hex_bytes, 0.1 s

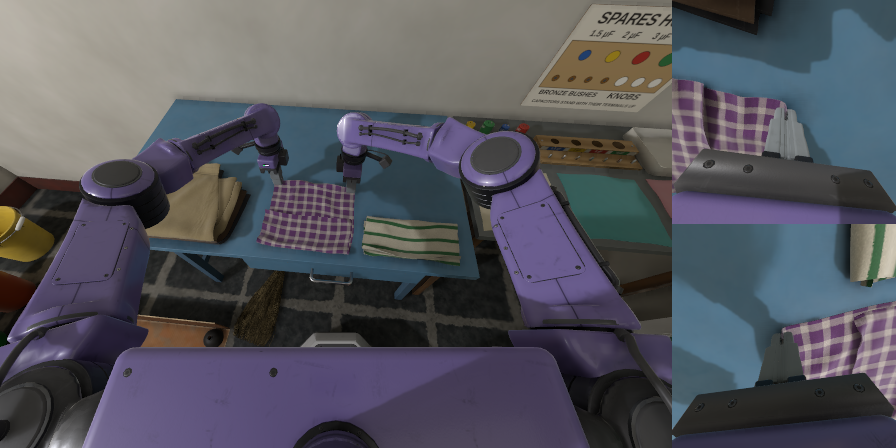R 48 606 480, 0 100 -5, -11 -5 -99, 2. L -185 606 513, -1 100 -5, 11 5 99, 3. Base. Head 0 60. Camera 1438, 0 87 50, 100 0 0

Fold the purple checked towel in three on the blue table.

7FA8297AF8257FD801FFF8047CE7AB7D8804804FFF800800800800800
